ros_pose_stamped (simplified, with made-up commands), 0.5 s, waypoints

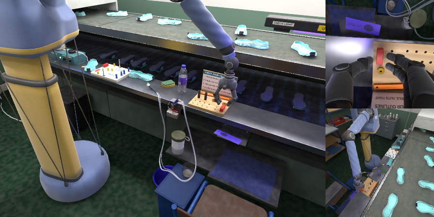R 243 -1107 830, 1 1 -100, 24 97 1, 33, tips 0 -29 176, 15 27 178, -15 27 178. Base. Camera -1010 -1080 1562, 80 24 -55, 30 -95 1
pose: {position: {x: 0.2432, y: -1.1072, z: 0.8298}, orientation: {x: 0.123, y: 0.992, z: 0.004, w: 0.002}}
gripper: {position: 0.0334}
thumb: {thumb_x: 0.0000, thumb_y: -0.0288, thumb_z: 0.1762}
index: {index_x: 0.0152, index_y: 0.0268, index_z: 0.1781}
middle: {middle_x: -0.0152, middle_y: 0.0273, middle_z: 0.1776}
base: {forward: 0.0000, left: 0.0000, turn_left: 0.000}

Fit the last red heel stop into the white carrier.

pose: {position: {x: 0.2434, y: -1.1075, z: 0.8064}, orientation: {x: 0.123, y: 0.992, z: 0.004, w: 0.002}}
thumb: {thumb_x: 0.0000, thumb_y: -0.0289, thumb_z: 0.1762}
index: {index_x: 0.0152, index_y: 0.0266, index_z: 0.1780}
middle: {middle_x: -0.0152, middle_y: 0.0274, middle_z: 0.1775}
